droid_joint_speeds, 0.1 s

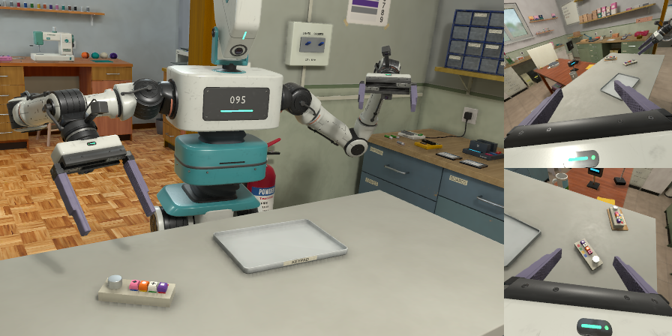R joints 44 82 -30 104 91 -60 -4, 549 -401 135, 65 27 -71, 39 -92 0, 128. L joints -4 56 68 126 -67 88 -15, 358 361 308, 76 -58 -30, -62 -78 -6, 128. Torso joints 343. Base. Camera 1401 -536 518, -86 41 -30, 41 91 7

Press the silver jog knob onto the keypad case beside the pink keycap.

done
